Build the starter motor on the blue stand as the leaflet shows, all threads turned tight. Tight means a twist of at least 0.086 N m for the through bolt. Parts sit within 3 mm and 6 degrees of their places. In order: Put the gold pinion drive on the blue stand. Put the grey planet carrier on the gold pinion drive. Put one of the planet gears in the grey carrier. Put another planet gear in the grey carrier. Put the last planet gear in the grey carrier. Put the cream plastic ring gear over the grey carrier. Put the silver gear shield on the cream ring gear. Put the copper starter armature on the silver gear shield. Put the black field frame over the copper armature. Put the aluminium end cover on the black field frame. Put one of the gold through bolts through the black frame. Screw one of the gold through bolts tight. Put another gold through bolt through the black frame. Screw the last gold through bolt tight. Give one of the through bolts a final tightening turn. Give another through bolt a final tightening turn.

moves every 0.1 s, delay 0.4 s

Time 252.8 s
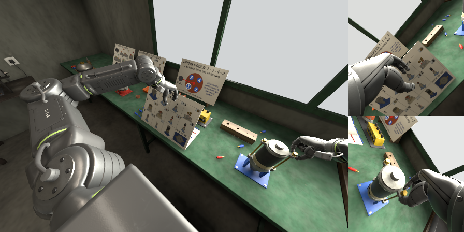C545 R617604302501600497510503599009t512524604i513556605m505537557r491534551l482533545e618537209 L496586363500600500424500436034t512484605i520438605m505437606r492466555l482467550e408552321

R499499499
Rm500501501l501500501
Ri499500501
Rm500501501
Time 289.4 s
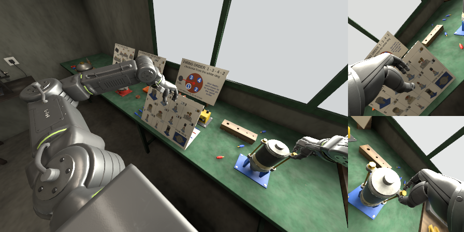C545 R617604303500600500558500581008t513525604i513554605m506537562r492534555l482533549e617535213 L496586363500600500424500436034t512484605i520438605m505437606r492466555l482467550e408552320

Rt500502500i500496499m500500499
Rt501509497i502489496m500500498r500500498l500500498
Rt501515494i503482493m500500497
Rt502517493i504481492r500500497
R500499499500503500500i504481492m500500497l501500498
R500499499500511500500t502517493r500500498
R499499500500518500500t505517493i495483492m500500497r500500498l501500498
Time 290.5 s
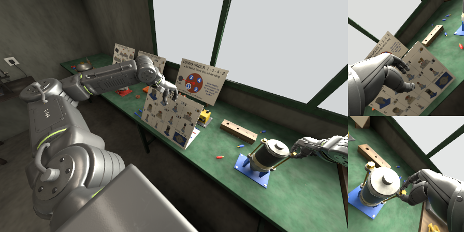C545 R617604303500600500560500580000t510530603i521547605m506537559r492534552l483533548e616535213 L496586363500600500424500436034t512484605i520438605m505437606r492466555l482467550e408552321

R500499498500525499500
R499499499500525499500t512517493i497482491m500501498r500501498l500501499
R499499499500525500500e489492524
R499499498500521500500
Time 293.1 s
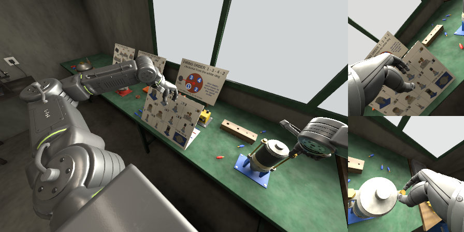C545 R617604302500600500596500526008t519526603i513555605m506538553r492535547l482535543e611531227 L496586363500600500424500436034t512484605i520438605m505437606r492466555l482467550e408552320

R501500497500439501500t498501500m500499503r500500502l500499501
R501499498501441501500t496501500m500500505r500499503l500498504
R502498499502456500500t494500501m500500505r500501505l500499504
R501497500503474500500r500499505
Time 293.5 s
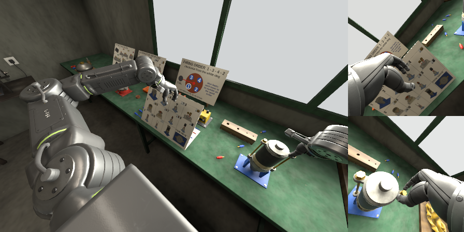C545 R617605303500600499577501563010t519524604i513555605m506538553r492535547l482535543e615533218 L496586363500600500424500436034t512484605i520438605m505437606r492466555l482467550e408552320

Rl500500501
Rt499500500m499500502r500499503l500500501
Rt499500500l500500501
hold
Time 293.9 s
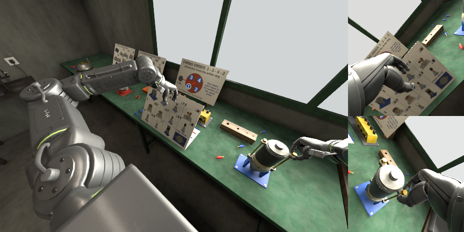C545 R617605302500600498524502597010t516524604i513555605m506538557r492534550l482533546e618537209 L496586363500600500424500436034t512484605i520438605m505437606r492466555l482467550e408552321

R500500499m500500502r500500501l500500501
Rl501499502
hold
Rm500500501
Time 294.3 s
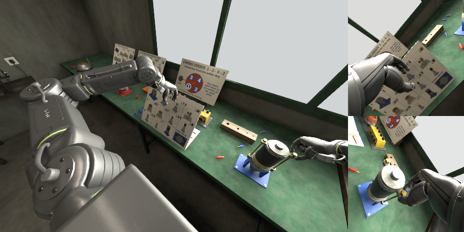C545 R617604303500600500515500599010t513524605i513555605m505538560r492533555l481534548e618538208 L496586363500600500424500436034t512484605i520438605m505437606r492466555l482467550e408552320

R500499499500501500500
R500499499500503500500
R500499499500509500500m500499501
R499500498500520500500
R499500498500530500500e496490511
R500500498500536500500
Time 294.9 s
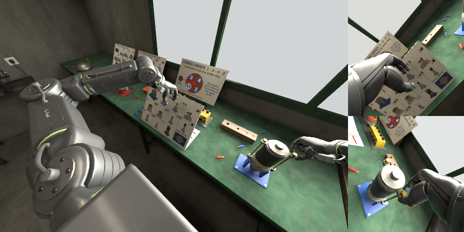C545 R617605303500600500515500599010t513524605i513555605m505537561r492533555l482533550e618538208 L496586363500600500424500436034t512484605i520438605m505437606r492466555l482467550e408552320

R500498499501533499500
R500498500501522499500
hold
hold
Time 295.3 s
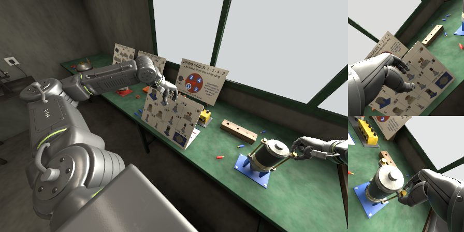C545 R617605302499600499532501595010t513524605i513555605m505536562r492533555l482533550e618536209 L496586363500600500424500436034t512484605i520438605m505437606r492466555l482467550e408552320

hold
hold
Rt500503500
Rt499506500i500497501
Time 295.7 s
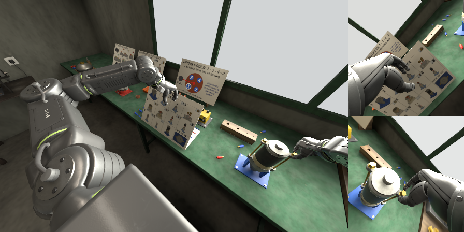C545 R617604303500600500558500582010t513524605i513555605m505536562r492533555l482533550e617535213 L496586363500600500424500436034t512484605i520438605m505437606r492466555l482467550e408552320

hold
Rt499506499i500496500
Rt500501500i500493500
hold
R500500499t501504499i501496499
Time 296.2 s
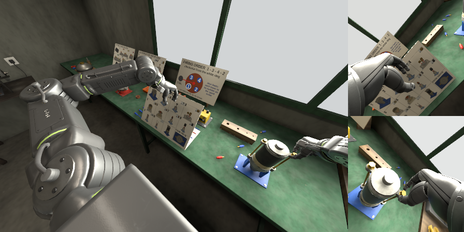C545 R617604303500600500558500581007t513526605i513555605m505536562r492533555l482533550e617535213 L496586363500600500424500436034t512484605i520438605m505437606r492466555l482467550e408552320

Rt501515495i502489495m500500498r500501498l500500499
Rt502523491i503481491m500500497r500500497l500500498
Rt503526488i504478489l501500498
R500499499500501500500t503525489m500500497r500500498l501500498
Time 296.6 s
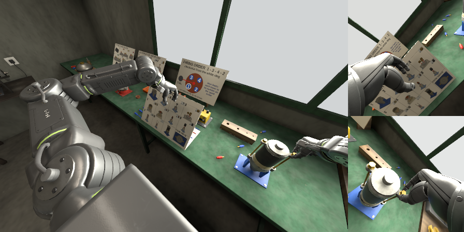C545 R617604303500600500558500581003t512528605i513551606m505536562r492533555l482533550e617535213 L496586363500600500424500436034t512484605i520438605m505437606r492466555l482467550e408552320

R499499499500507500500i500478489m500500497r500500498l501501498
R500499499500515500500t506524490r500500498l500500498
R501499498500521500500t507524489m500500497r500500498l500500498
R501499497500524500500
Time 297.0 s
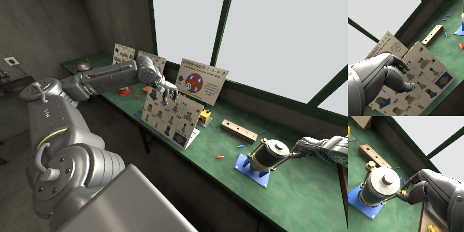C545 R617605303500600500558500581000t511530604i517549605m505536560r492534553l482533548e617535213 L496586363500600500424500436034t512484605i520438605m505437606r492466555l482467550e408552321

R501499497500525500500t508525489i503479490m500500498r500500498l500500498
R501499497500525500500t507524489m500500498r500500498l500501498e494496518
R500499497500525500500
R500499497500525500500
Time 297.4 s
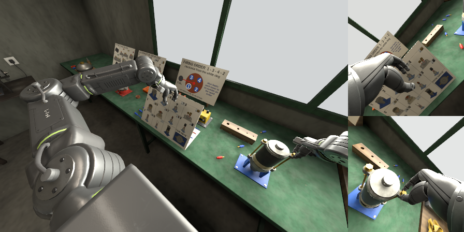C545 R617605303500600500568500573000t510530604i514549605m505536557r492533551l482533546e616535215 L496586363500600500424500436034t512484605i520438605m505437606r492466555l482467550e408552320

R500499497500525500500t507524489m500501499r500501499l500501499
R500499497500524500500e491495520
R500499496500518500500
hold
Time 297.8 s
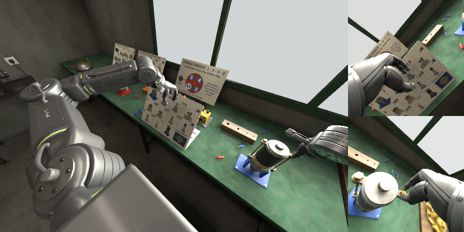C545 R617605302500600500585500552000t511530604i514549605m505537554r492533549l482534544e615534220 L496586363500600500424500436034t512484605i520438605m505437606r492466555l482467550e408552320

Rt507524489r499501499
hold
hold
R500499497t503514495i501487495
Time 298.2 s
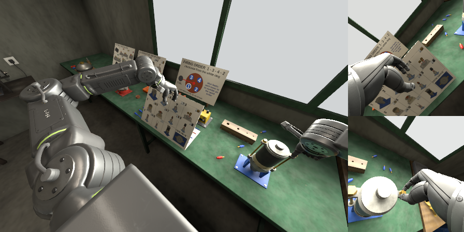C545 R617605302499600500596500528001t512530604i514550605m505537553r492534548l482535543e612533225 L496586363500600500424500436034t512484605i520438605m505437606r492466555l482467550e408552320

Rt499501500i500499500r501500500
Rt499499500i500501500
Rt499499500i500501500
Rt500498499i500501499
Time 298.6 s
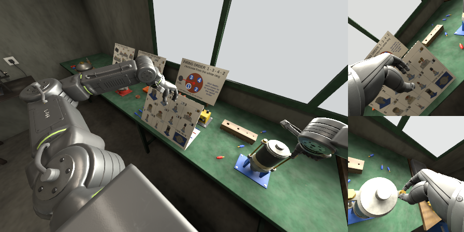C545 R617604302500600500597500524001t513530604i514550605m505538553r491535547l482535543e612532226 L496586363500600500424500436034t512484605i520438605m505437606r492466555l482467550e408552320

Rt500497500i500502500
Rt500496500i500503500
Ri500503500
Rt500497500i500501500m500499503r499500502l500500502
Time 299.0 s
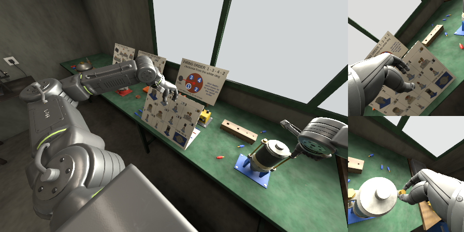C545 R617604302500600500597500524004t512529605i514553606m505538553r492535547l482535543e612532227 L496586363500600500424500436034t512484605i520438605m505437606r492466555l482467550e408552320

Ri499500500m500499506r499499503l500499502
R500499499500497500500t501499500i499499500m500499506r500499506l500498505
R500500500500489500500m500500505r500499505l500499503
R500500501500475500500m500500504e506499484
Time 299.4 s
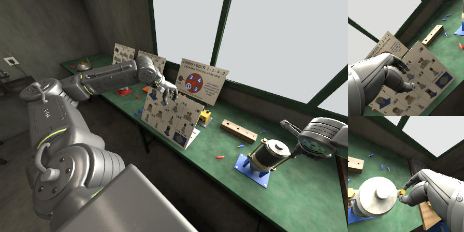C545 R617604302500600500597500525009t512525604i514555606m505538553r492535547l482535543e612532227 L496586363500600500424500436034t512484605i520438605m505437606r492466555l482467550e408552320

R500500500500456500500m500500502r500500502l500500501
R500499499500440500500m500500502r500500502l500500501
R500499498500430501500
R500499497501428501500l501500501e513517460
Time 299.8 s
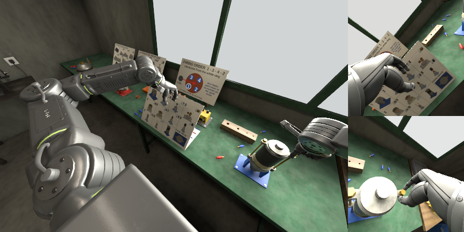C545 R617604302500600500597500526010t512524604i513555606m505536559r492534551l482533546e612532226 L496586363500600500424500436034t512484605i520438605m505437606r492466555l482467550e408552320

R500499498502431501500l501500502
R501499499503438500500
R502498500503456500500
hold
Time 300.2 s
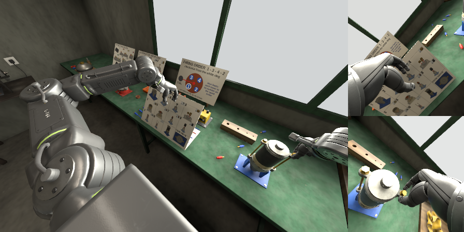C545 R617605303500600498566502575009t513524604i513555605m505536562r492534555l482533548e616534216 L496586363500600500424500436034t512484605i520438605m505437606r492466555l482467550e408552320

R500498500502490501500
hold
hold
hold
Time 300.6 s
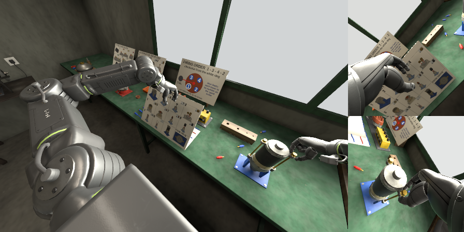C545 R617605302501600498502502600009t513524604i513555605m505536562r492534555l482533550e618540208 L496586363500600500424500436034t512484605i520438605m505437606r492466555l482467550e408552321

hold
Rt500505500i500495500
hold
Rt500505500i500494500
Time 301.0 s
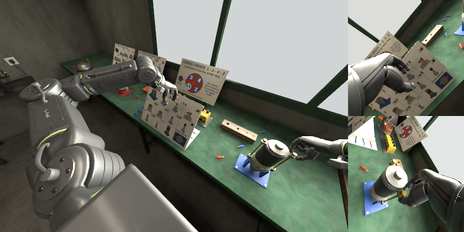C545 R617604303500600500493500600009t513524604i513555605m505536562r492534555l482533550e619541207 L496586363500600500424500436034t512484605i520438605m505437606r492466555l482467550e408552320

Rt500505500i501494500
Rt500504499i501495499
Rt501513495i502486494m500500498r500500498l500500499
Rt502521491i504478490m500500497l500500498
Rt503523490i505477489r500500497
